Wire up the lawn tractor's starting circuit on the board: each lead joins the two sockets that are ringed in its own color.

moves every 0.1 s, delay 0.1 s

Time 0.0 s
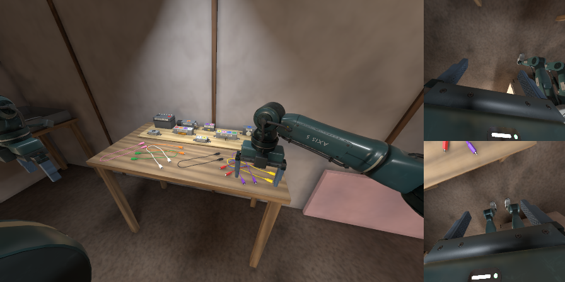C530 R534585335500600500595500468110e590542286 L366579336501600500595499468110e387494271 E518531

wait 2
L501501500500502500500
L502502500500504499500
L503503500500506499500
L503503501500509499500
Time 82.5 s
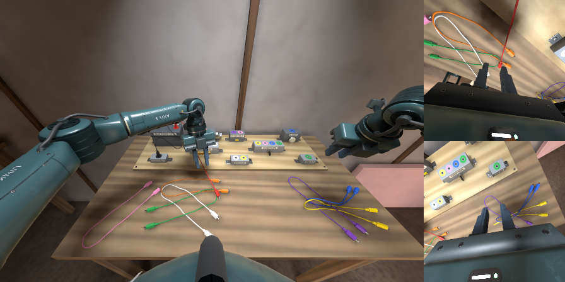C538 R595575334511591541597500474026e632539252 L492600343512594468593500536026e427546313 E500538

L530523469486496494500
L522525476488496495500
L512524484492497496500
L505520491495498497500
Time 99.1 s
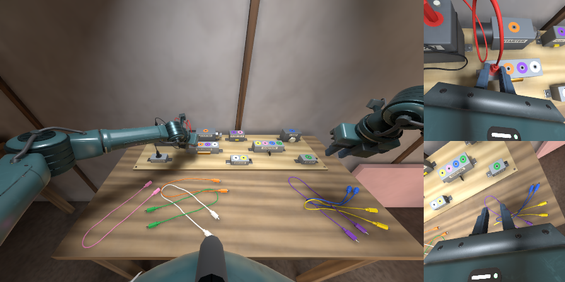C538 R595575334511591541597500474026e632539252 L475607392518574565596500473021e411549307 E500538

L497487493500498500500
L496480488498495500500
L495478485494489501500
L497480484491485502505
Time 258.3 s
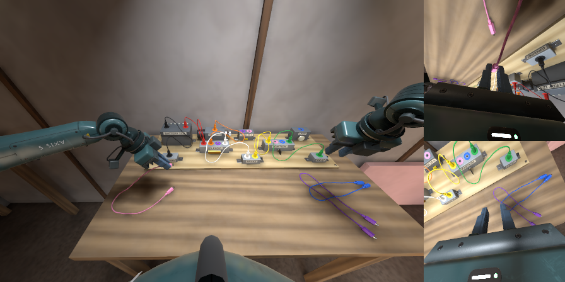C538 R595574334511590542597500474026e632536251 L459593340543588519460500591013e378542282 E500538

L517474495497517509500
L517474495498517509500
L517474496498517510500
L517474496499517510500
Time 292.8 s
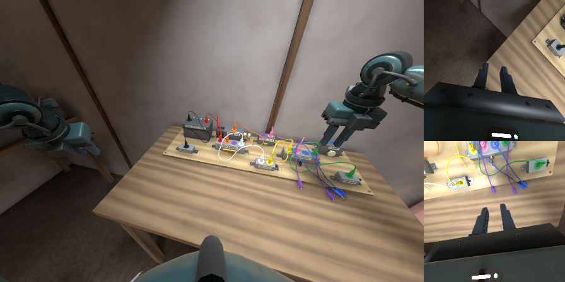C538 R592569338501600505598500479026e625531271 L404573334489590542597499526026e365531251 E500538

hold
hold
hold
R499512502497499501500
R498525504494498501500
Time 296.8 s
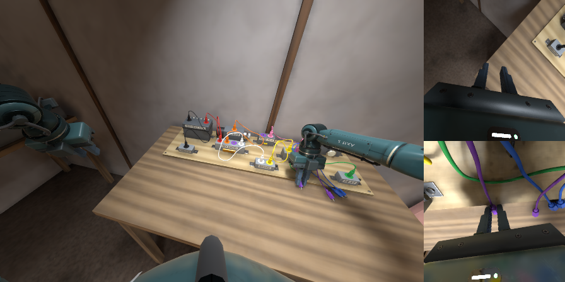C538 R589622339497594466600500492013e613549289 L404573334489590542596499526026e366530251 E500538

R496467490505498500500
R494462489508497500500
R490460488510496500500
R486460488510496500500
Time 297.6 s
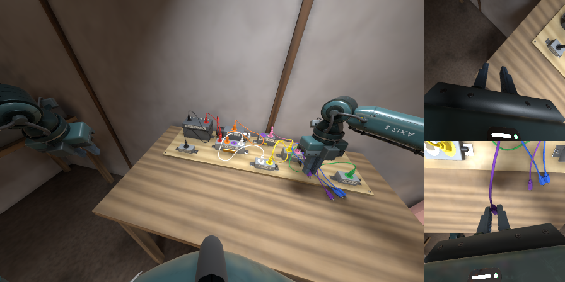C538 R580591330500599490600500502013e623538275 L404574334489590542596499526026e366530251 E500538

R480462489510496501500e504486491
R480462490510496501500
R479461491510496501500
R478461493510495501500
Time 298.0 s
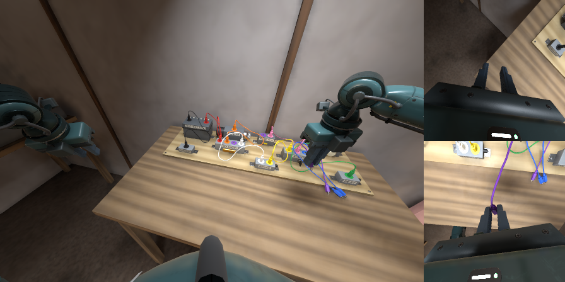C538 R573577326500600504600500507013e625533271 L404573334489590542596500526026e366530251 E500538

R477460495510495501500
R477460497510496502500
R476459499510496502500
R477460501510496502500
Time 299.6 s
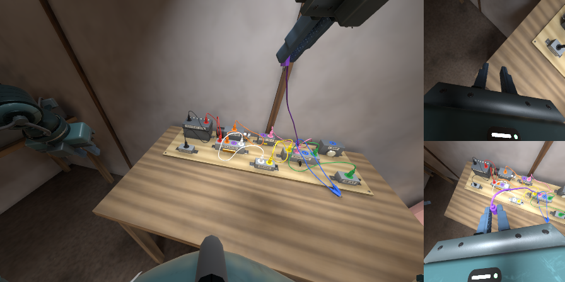C538 R532506328481578559595500531013e606503284 L404574334489590542596500526026e366530251 E500538

R476459504510496504500
R477460503510496504500
R480466503509496503500
R484474502507497503500e489488498
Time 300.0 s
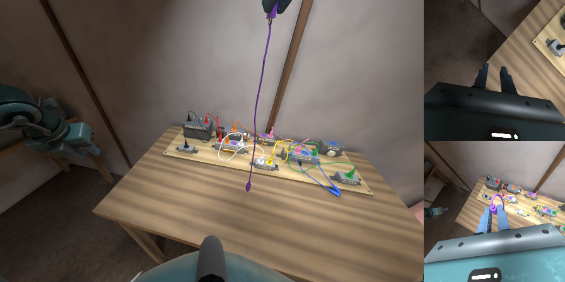C538 R523491329474570567593500536013e598496286 L404574334489590542596500526026e366530251 E500538

R491485501
hold
hold
hold
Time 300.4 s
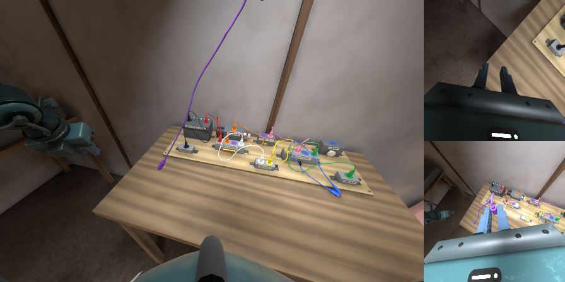C538 R518484330470565570592501539013e595493285 L404574334489590542596500526026e366530251 E500538

hold
hold
hold
R500500500501500500500
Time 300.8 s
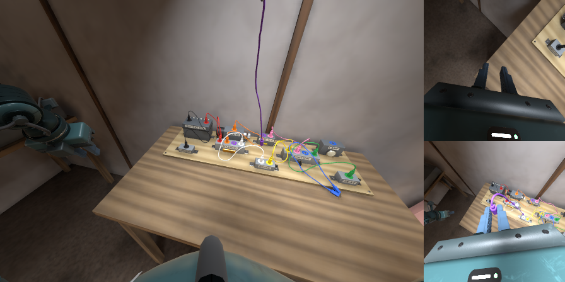C538 R518484330470565570592501538013e595493285 L404574334489590542596499526026e366530251 E500538

hold
hold
hold
hold
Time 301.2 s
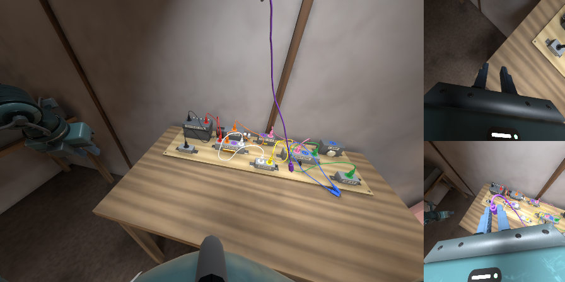C538 R518484330470564571592500538013e595493285 L404574334489590542596499526026e366530251 E500538

hold
hold
hold
hold
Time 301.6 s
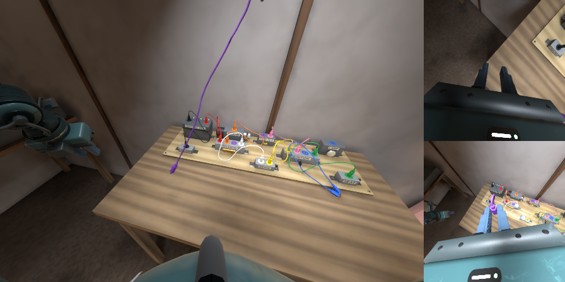C538 R518484330470564571592500538013e595493285 L404574334489590542596499526026e366530251 E500538

hold
hold
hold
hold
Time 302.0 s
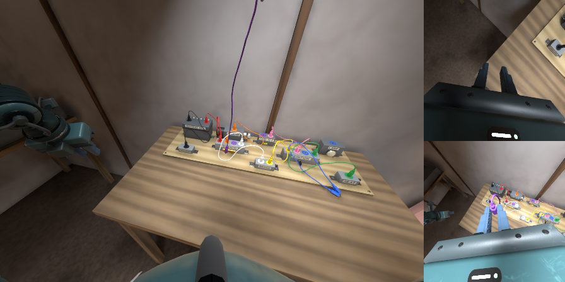C538 R518484330470564571592500538013e595493285 L404574334489590542596499526026e366530251 E500538

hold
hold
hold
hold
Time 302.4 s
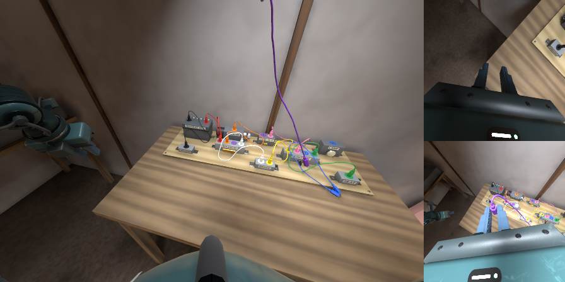C538 R518484330470564571592500538013e595493285 L404574334489590542596499526026e366530251 E500538

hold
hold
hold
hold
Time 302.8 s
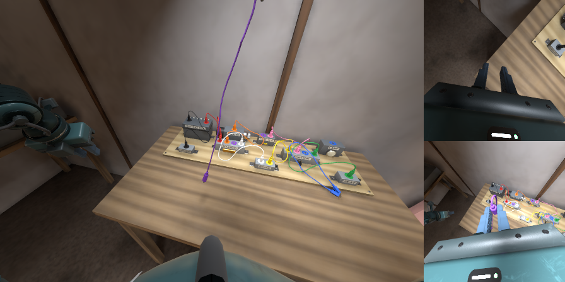C538 R518484330470564571592500538013e595493285 L404574334489590542596499526026e366530251 E500538

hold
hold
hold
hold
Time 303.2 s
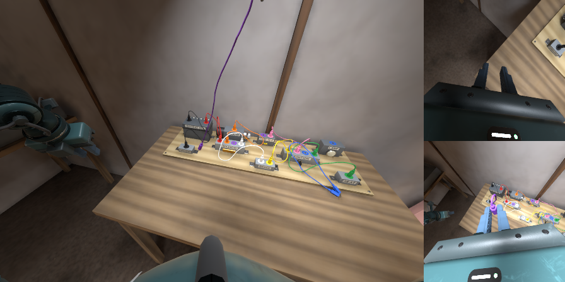C538 R518484330470564571592500538013e595493285 L404574334489590542596499526026e366530251 E500538

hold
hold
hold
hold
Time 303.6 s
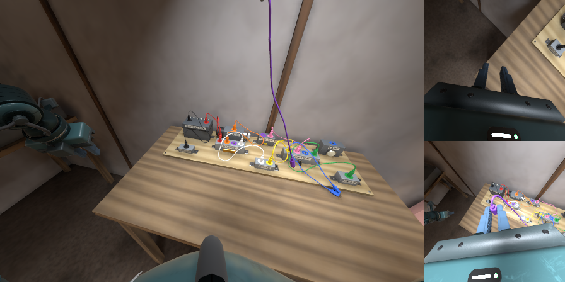C538 R518484330470564571592500538013e595493285 L404574334489590542596499526026e366530251 E500538

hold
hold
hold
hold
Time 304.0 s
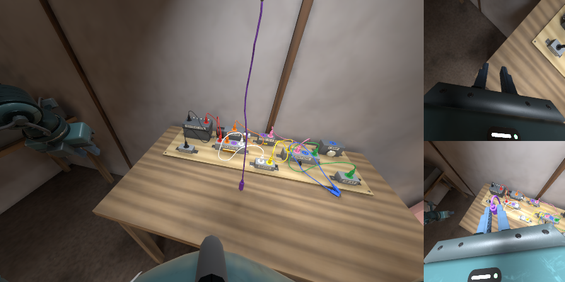C538 R518484330470564571592500538013e595493285 L404574334489590542596499526026e366530251 E500538

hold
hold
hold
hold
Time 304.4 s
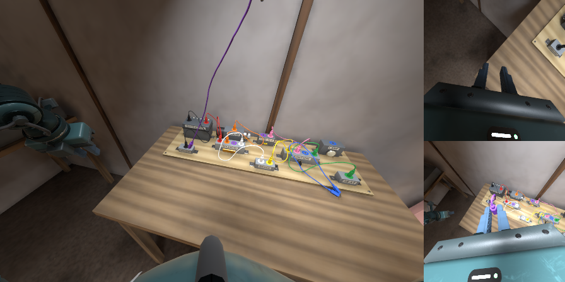C538 R518484330470564571592500538013e595493285 L404574334489590542596499526026e366530251 E500538

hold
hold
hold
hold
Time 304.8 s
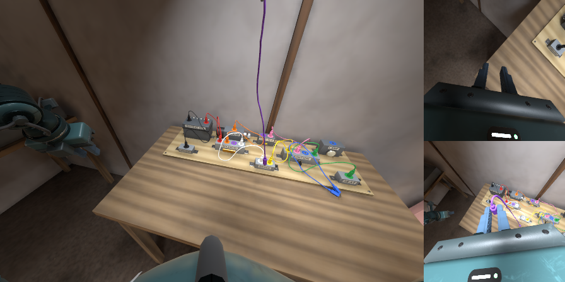C538 R518484330470564571592500538013e595493285 L404574334489590542596499526026e366530251 E500538

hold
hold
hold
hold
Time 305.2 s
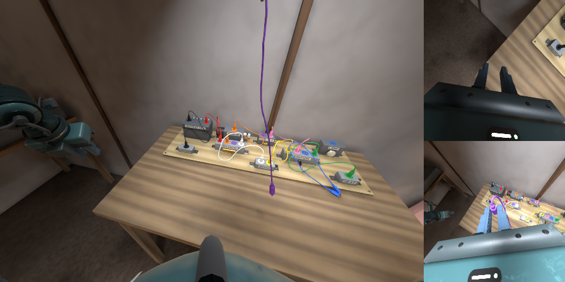C538 R518484330470564571592500538013e595493285 L404574334489590542596499526026e366530251 E500538

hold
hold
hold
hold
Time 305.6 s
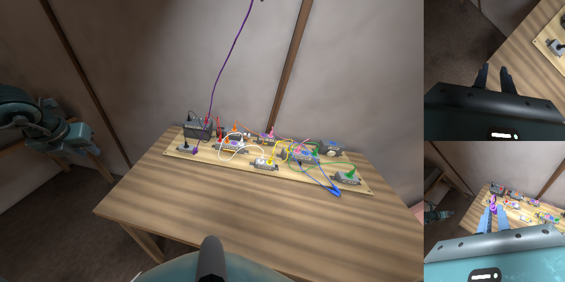C538 R518484330470564571592500538013e595493285 L404574334489590542596499526026e366530251 E500538

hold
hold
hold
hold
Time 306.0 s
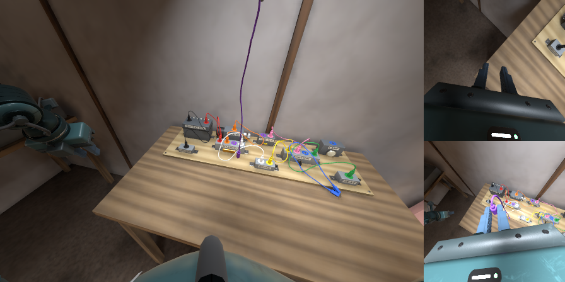C538 R518484330470564571592500538013e595493285 L404574334489590542596499526026e366530251 E500538

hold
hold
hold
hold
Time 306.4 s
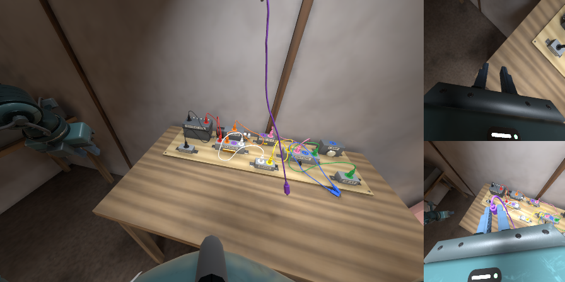C538 R518484330470564571592500538013e595493285 L404574334489590542596499526026e366530251 E500538

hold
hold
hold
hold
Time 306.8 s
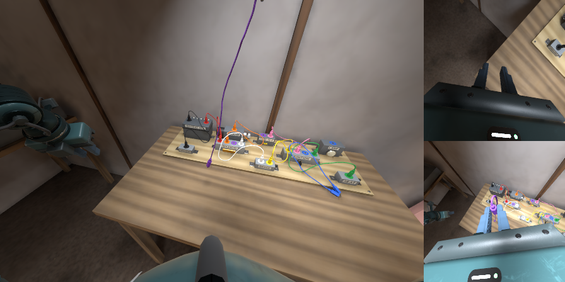C538 R518484330470564571592500538013e595493285 L404574334489590542596499526026e366530251 E500538

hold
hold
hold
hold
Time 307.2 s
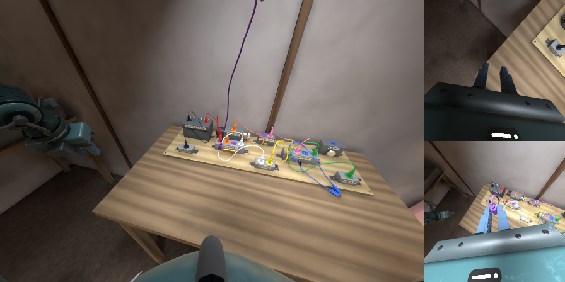C538 R518484330470564571592500538013e595493285 L404574334489590542596499526026e366530251 E500538

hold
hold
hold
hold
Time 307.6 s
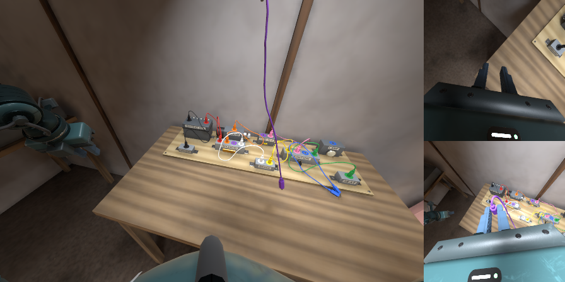C538 R518484330470564571592500538013e595493285 L404574334489590542596499526026e366530251 E500538

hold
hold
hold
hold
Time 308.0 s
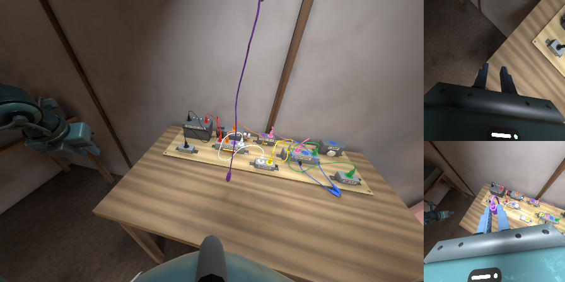C538 R518484330470564571592500538013e595493285 L404574334489590542596499526026e366530251 E500538

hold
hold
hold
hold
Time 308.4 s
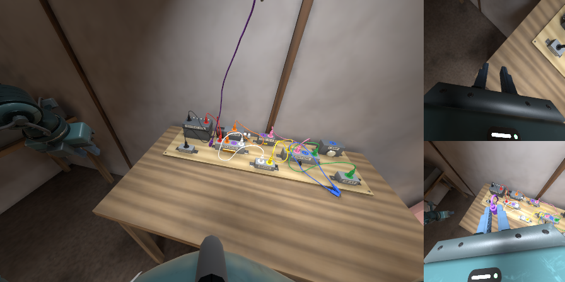C538 R518484330470564571592500538013e595493285 L404574334489590542596499526026e366530251 E500538

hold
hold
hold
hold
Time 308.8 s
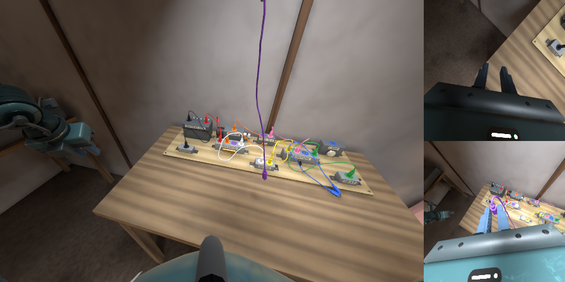C538 R518484330470564571592500538013e595493285 L404574334489590542596499526026e366530251 E500538

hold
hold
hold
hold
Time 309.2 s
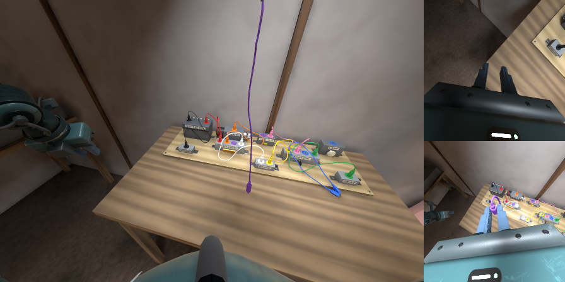C538 R518484330470564571592500538013e595493285 L404574334489590542596499526026e366530251 E500538

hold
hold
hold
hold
